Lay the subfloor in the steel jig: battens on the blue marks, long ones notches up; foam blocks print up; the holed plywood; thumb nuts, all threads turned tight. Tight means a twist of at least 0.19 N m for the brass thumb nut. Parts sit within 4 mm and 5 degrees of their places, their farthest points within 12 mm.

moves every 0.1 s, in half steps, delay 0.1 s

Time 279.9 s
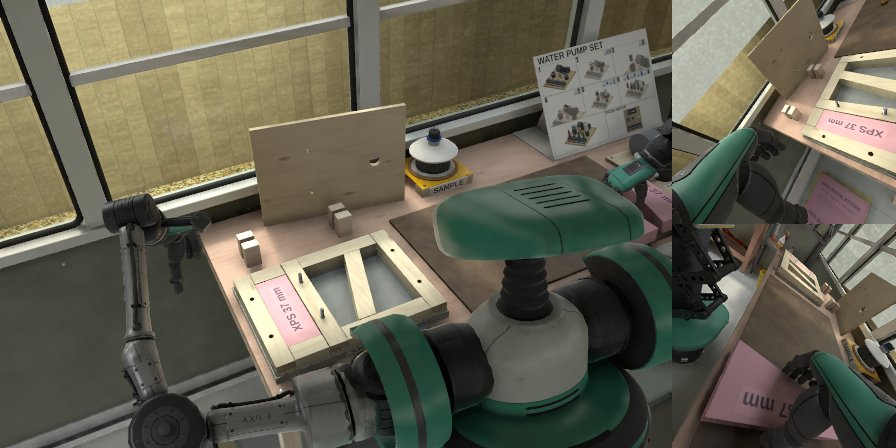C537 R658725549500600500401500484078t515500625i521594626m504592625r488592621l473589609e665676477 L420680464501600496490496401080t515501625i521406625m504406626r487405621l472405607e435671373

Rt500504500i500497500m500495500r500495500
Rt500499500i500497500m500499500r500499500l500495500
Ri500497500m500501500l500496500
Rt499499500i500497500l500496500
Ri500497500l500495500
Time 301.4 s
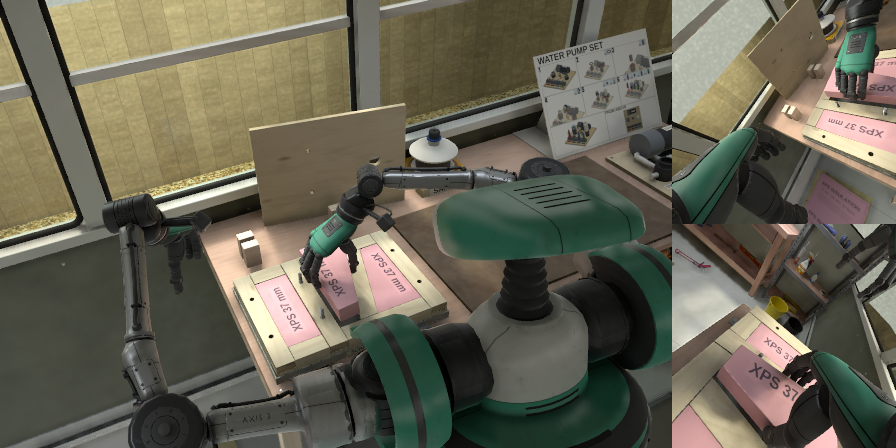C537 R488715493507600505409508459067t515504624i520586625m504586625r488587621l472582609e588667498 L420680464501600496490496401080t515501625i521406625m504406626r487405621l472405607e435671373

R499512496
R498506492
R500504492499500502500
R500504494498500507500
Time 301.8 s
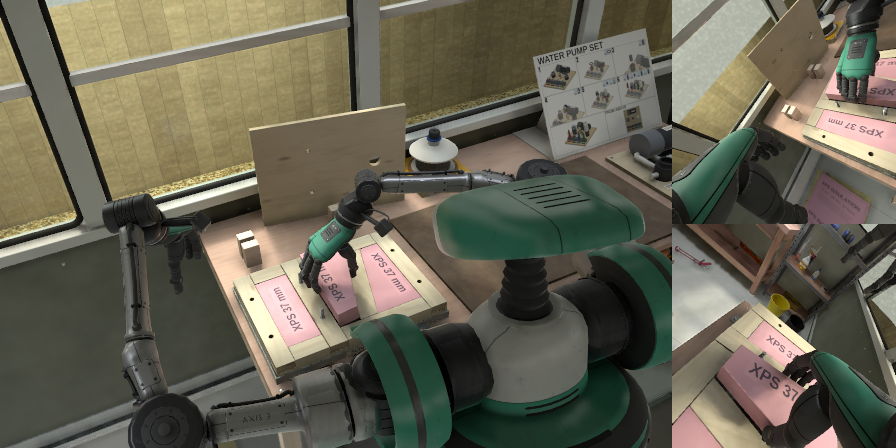C537 R487716492507600505409508459067t515504624i520586625m504586625r488587621l472582609e588668498 L420680464501600496490496401080t515501625i521406625m504406626r487405621l472405607e435671373

R504506499495500510500
R506508500493500512500
R507510502493500510500e525514507
R505512503494500508500
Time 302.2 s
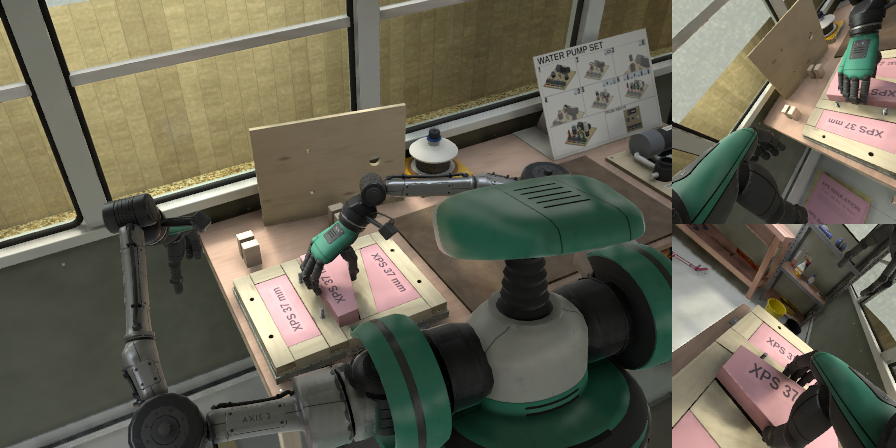C537 R488718492500600502409500460067t515504624i520585625m504586625r488587621l472582609e592671499 L420680465501600496490496401080t515501625i521406625m504406626r487405621l472405607e435671373

R503512503495500504500
R501512504494500500500
hold
R501504502
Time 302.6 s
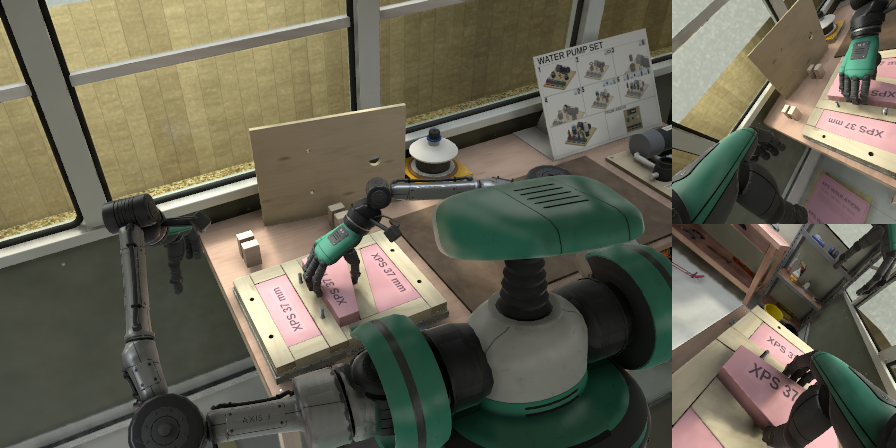C537 R488720492498600497409497460067t515504624i520585625m504586625r488587621l472582609e593673500 L420680464501600496490496401080t515501625i521406625m504406626r487405621l472405607e435671373

R500500500
hold
hold
R500504500
R502508499501500502500t500517500i500492500m501496500r500497500
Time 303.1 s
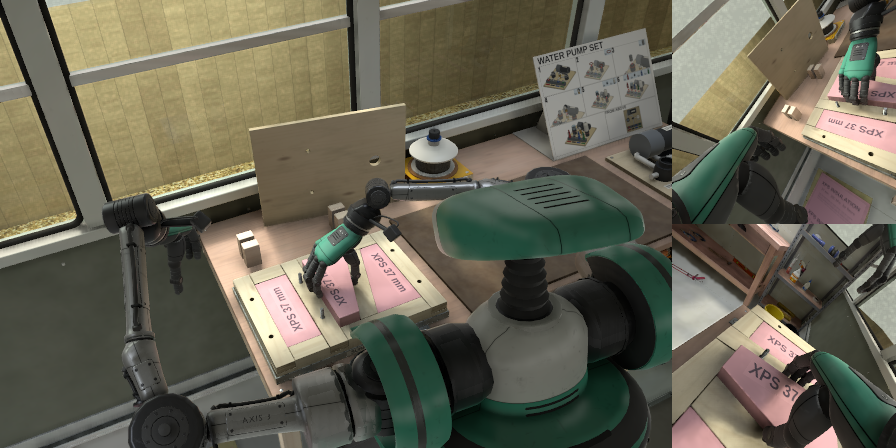C537 R488721492498600497409497460067t515504624i520585625m504586625r488587621l472582609e593673500 L420680464501600496490496401080t515501625i521406625m504406626r487405621l472405607e435671373

Rt500506500i500497500m500499500r500499500
Rt500499500i500501500m500501500r500501500
Rt500499500i500501500m500501500r500501500l500502500
Rt500499500i500502500m500502500r500502500l500503500
Rt500498500i500503500m500503500r500503500l500504500
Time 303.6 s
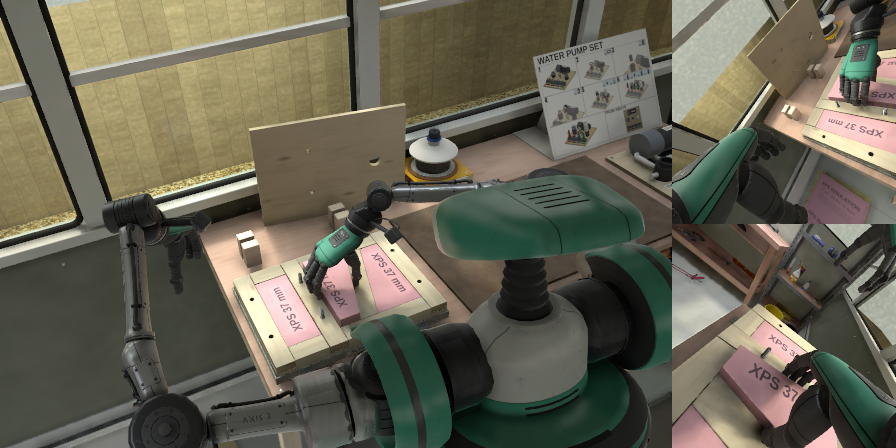C537 R488722492497600497409496460070t515502624i521587625m504588625r488588621l472583609e593674500 L420680464501600496490496401080t515501625i521406625m504406626r487405621l472405607e435671373

Rt500496500i500506500m500505500r500506500l500506500
Rt500498500l500508499
Rt500501500r500503500l500507498
Rt500502500
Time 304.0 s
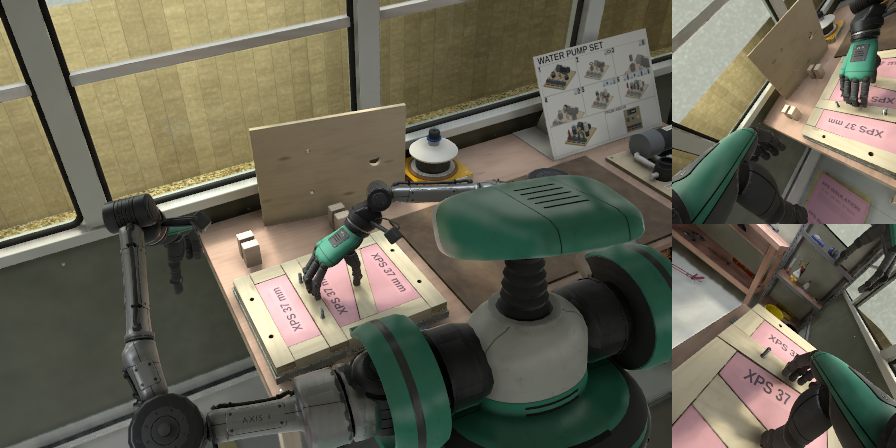C537 R488722492497600497409496460078t515500624i521593625m504593625r488594622l472593608e593674500 L420680464501600496490496401080t515501625i521406625m504406626r487405621l472405607e435671373

R500498500
R499486498
R502472499500502500500
R514468504500504500500
R532474511500508500500
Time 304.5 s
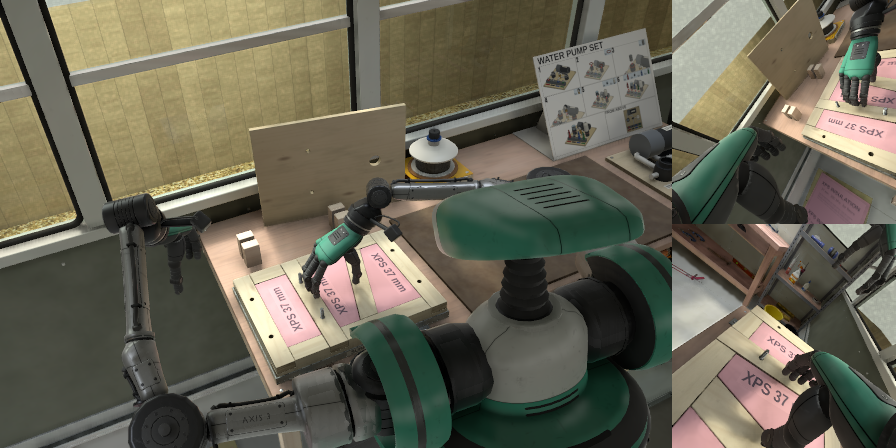C537 R489718492497600497408496460077t515500624i521593625m504593625r488594622l473592608e594672500 L420680464501600496490496401080t515501625i521406625m504406626r487405621l472405607e435671373

R561474522500514500500e569480509
R588468531500522500500e596472508
R611464539499528498500e619474501
R622464542499530498500e624478491
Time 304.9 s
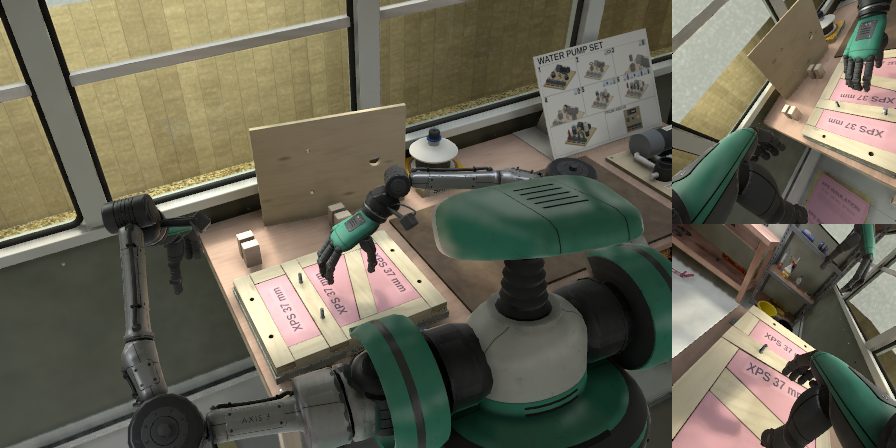C537 R502713497497600498404496471077t515501624i521593625m504593625r488594622l473592608e612668501 L420680465501600496490496401080t515501625i521406625m504406626r487405621l472405607e435671373

R627464544499532498500e624480481
R627462544499532498500e625486470
R627462544499532498500e618492462
R627462544499530498500e608496454
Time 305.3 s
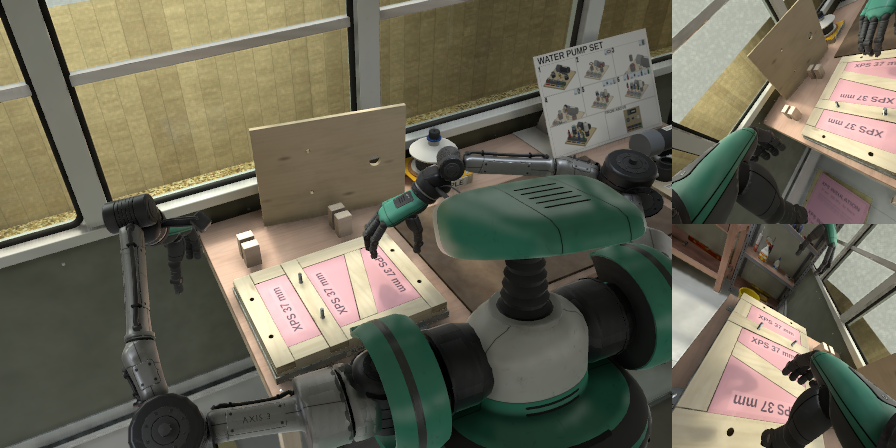C537 R530705507497600499400497496077t515501624i521593625m504593625r488594622l473592608e637665496 L420680464501600496490496401080t515501625i521406625m504406626r487405621l472405607e435672373

R628462546499530498500e601496446
R628460546499532498500
R629462544499532498500
R629464544499532496500
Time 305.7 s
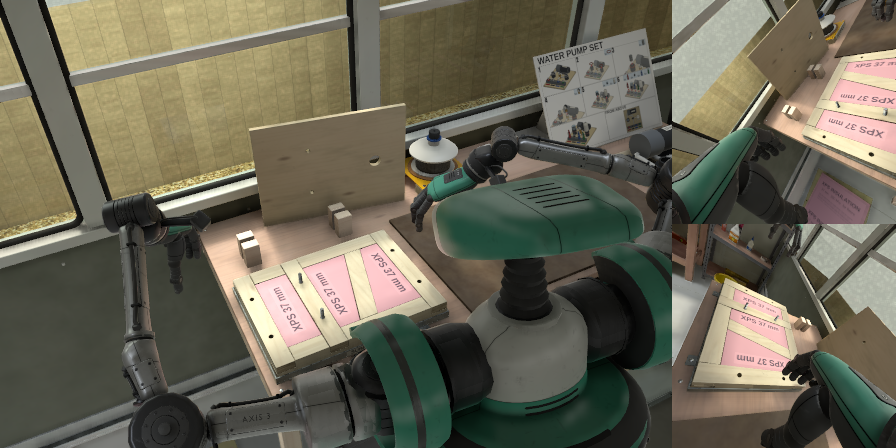C537 R552698515497600500401497515077t515501624i521593625m504593625r488594622l473592608e657665484 L420680464501600496490497401080t515501625i521406625m504406626r487405621l472405607e435671373

R628462546499532496500
R626462547499532496500
R628462546499530498500
R628462546499530498500
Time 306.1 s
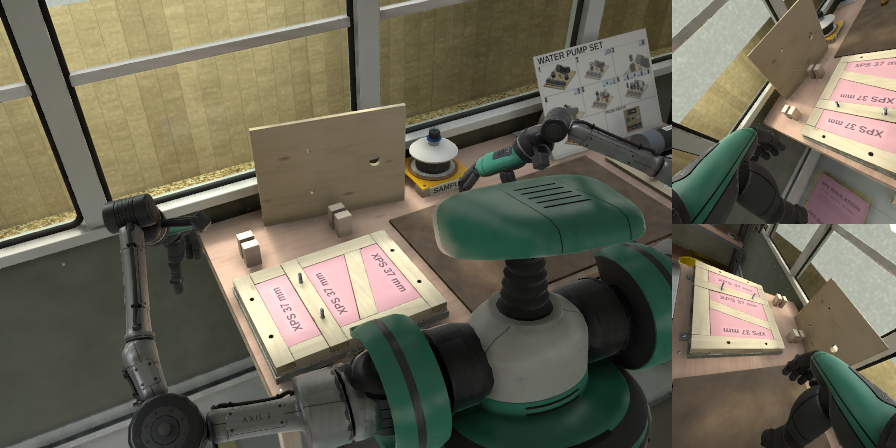C537 R581690525498600500408498539077t515501624i521593625m504593625r488594622l473592608e669668472 L420680464501600496490496401080t515501625i521406625m504406626r487405621l472405607e435671373

R630462546499532498500
R627462544499532498500
R620464542499530498500
R609468539499526498500
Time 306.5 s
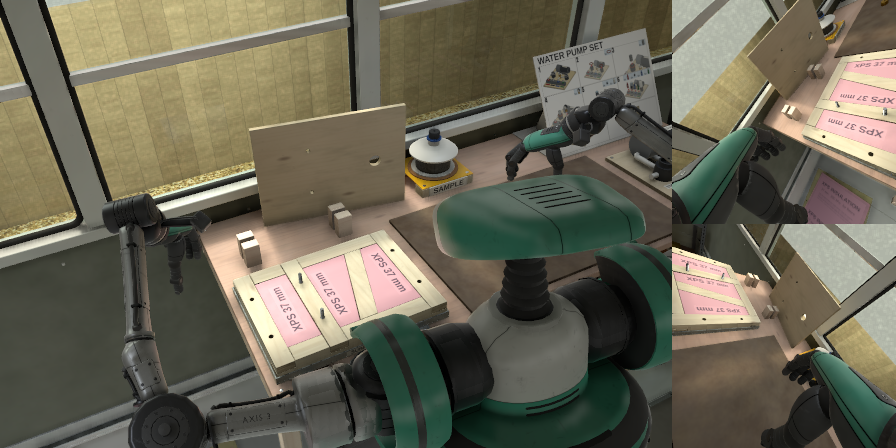C537 R603683533499600500417499556077t515501624i521593625m504593625r488594622l473592608e674670464 L420680464501600496490496401080t515501625i521406625m504406626r487405621l472405607e435671373

R586476531499522498500
R559484523499516498500
R528490511
R509496504
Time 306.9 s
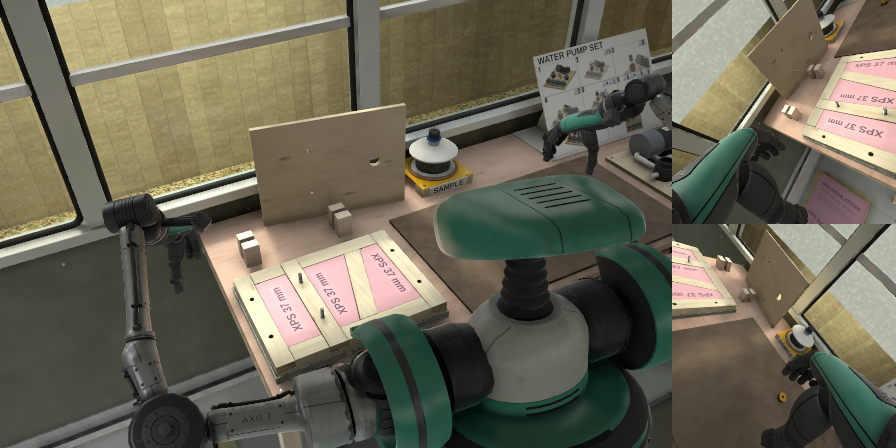C537 R619679539499600500426500567077t515501624i521593625m504593625r488594622l473592608e675670462 L420680464501600496490496401080t515501625i521406625m504406626r487405621l472405607e435671373

hold
R500500500
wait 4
L498498501
L497496503501500502500
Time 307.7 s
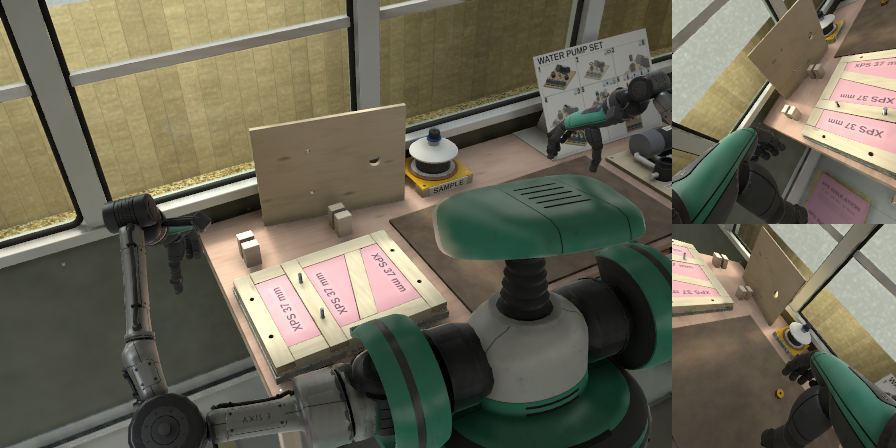C537 R619679539500600500426500567077t515501624i521593625m504593625r488594622l473592608e675670462 L420680464501600496490496401080t515501625i521406625m504406626r487405621l472405607e435671373

L495492504
L493492504
L490492503502500501500e500504506
L490494501e499504504
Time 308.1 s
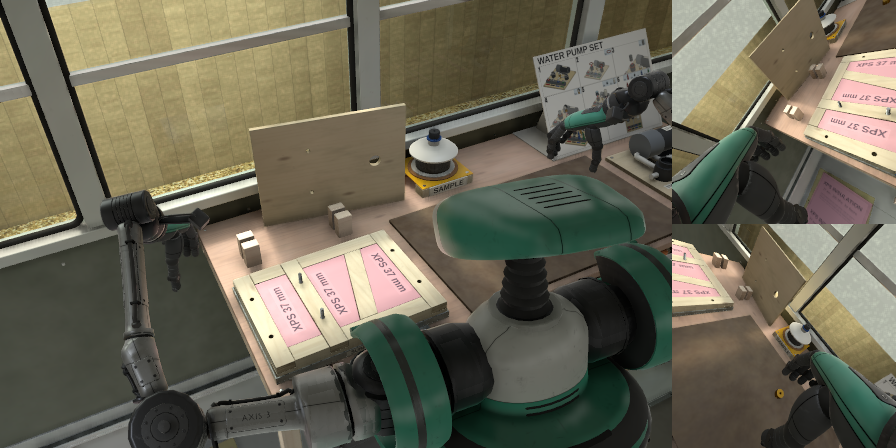C537 R619679539500600500426500567077t515501624i521593625m504593625r488594622l473592608e675670462 L418679465499600497490497401080t515501625i521406625m504406626r487405621l472405607e435671374

L487496499502500501500e501504502
L485496500502498501500e500500500
L485498498504498499500e501500496
L486500496e502500493
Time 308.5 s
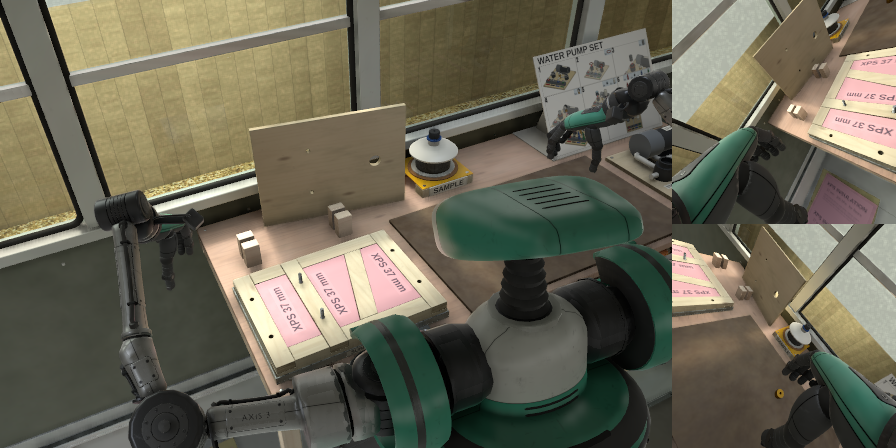C537 R619679539500600500426500567077t515501624i521593625m504593625r488594622l473592608e675671462 L416678465499600499491499400080t515501625i521406625m504406626r487405621l472405607e435672374

L488502495501498498500e502500493
L488502495e502500493
L493502496502498499500e501500496
Le501500496
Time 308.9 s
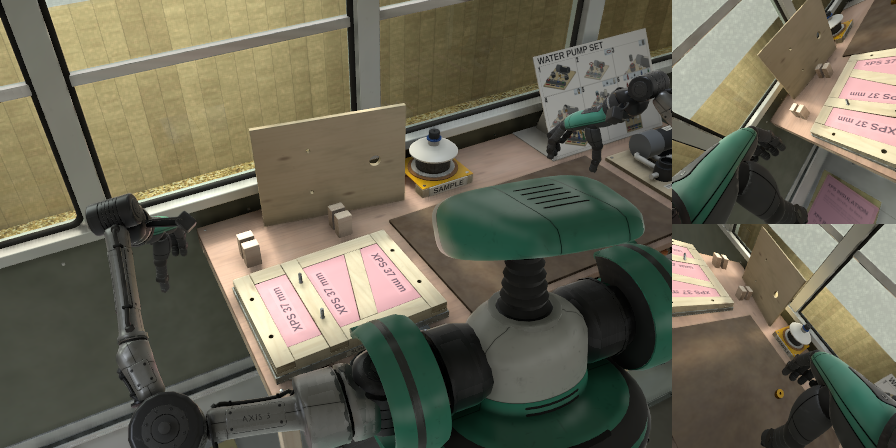C537 R619679539500600500426500567077t515501624i521593625m504593625r488594622l473592608e675670462 L414678464500600500492500400080t515501625i521406625m504406626r487405621l472405607e435671373

L500500500e500500500
Le501498502
Le501500502
Le500500500
hold
